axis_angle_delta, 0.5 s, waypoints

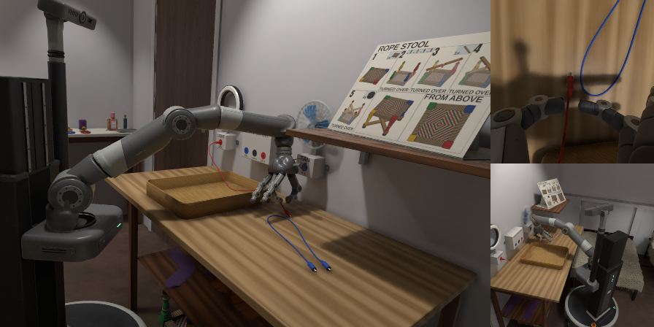R 743 183 46, 7 -28 -96, -81 -58 11, 19, tips 0 -24 157, 30 124 158, 0 19 158, -30 122 158. Base. Camera 569 -978 439, 2 98 -22, 100 0 8

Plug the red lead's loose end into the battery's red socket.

position: 1.0 -1.6 -2.3; rotation: -0.87 -0.48 0.12 4.8; gripper: 2.3; thumb: 0.0 -0.1 0.1; index: 0.0 0.2 -0.2; middle: 0.0 0.2 0.2; ring: 0.0 0.2 -0.2
base: 0.0 0.0 0.0
